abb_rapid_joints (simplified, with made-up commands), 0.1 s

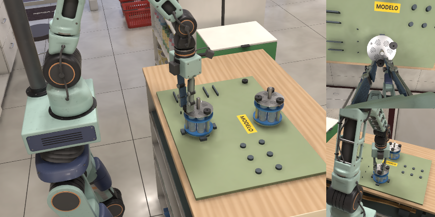R joints 2 15 0 128 0 38 -22, 394 -15 134, 0 0 -100, 34 -94 0, 30. Torso joints 437. Base. Camera 148 -1032 832, 13 82 -56, 98 -20 -7
MoveAbsJ [2.4,14.8,0.2,127.8,-0.2,37.6,-21.6], v10, fine, tool0;
g_MoveTo 29.9;
Set_torso [437.4];
Set_base [0.0,0.0,0.0];

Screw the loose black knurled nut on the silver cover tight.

MoveAbsJ [6.7,14.9,5.0,127.8,-2.4,37.5,-45.1], v200, fine, tool0;
g_MoveTo 15.0;
Set_base [-0.1,0.1,0.0];
